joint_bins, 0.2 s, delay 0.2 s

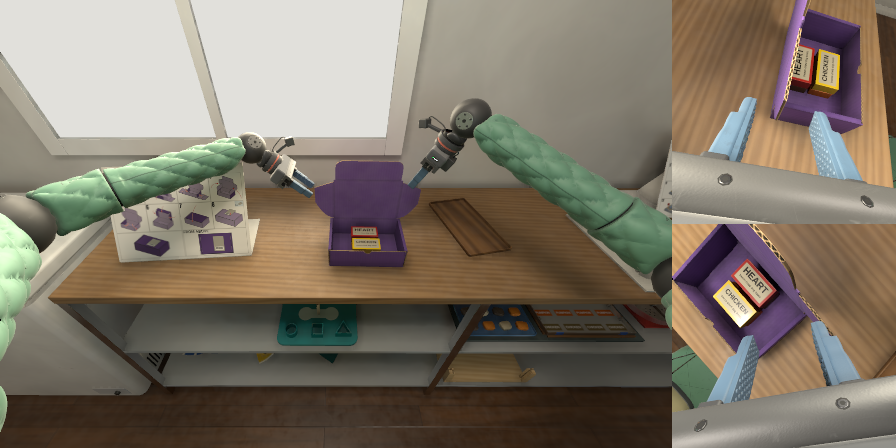R joints 63 49 -52 103 84 -85 -11, 824 -236 1071, 18 39 -90, 85 -52 -6, 50. L joints 78 42 -83 88 123 -57 -58, 869 85 1011, -4 -77 -64, -100 2 4, 50. Torso joints 711. Base. Head 0 40. Camera 150 -1 1479, 76 0 -65, 0 -100 0

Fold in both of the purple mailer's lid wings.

127 126 130 117 139 124 92 115 128 128 128 128 128 128 128 116 128 128 128 128 128 128
